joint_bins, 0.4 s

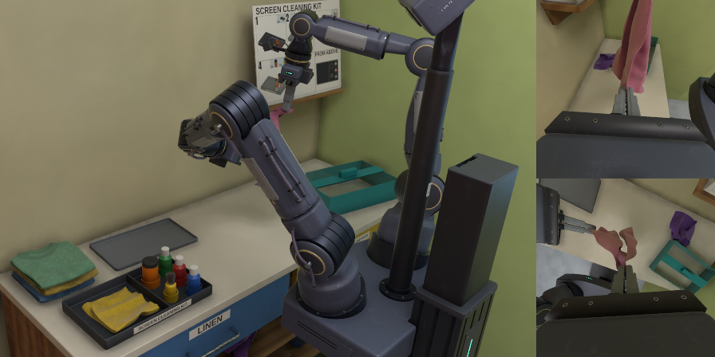R joints -46 18 -17 73 -13 91 2, 434 -80 386, 12 5 -99, 44 -90 1, 2. L joints 12 24 19 102 41 53 -108, 472 41 252, 10 -86 -49, -100 -9 -4, 2. Torso joints 503. Base. Camera -549 1070 854, 61 -68 -41, -72 -69 7

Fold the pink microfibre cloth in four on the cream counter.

131 120 130 154 126 115 114 0 108 108 114 128 79 138 170 0 128 128 128 128
